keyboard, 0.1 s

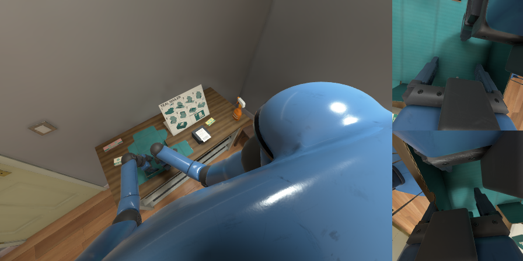R -212 874 303, 0 100 0, -54 0 84, 77. L -297 889 302, 31 93 20, 54 0 -84, 89. Base. Camera 908, 0 84 55, 100 0 0

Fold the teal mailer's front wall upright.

R> f5 w1 x1
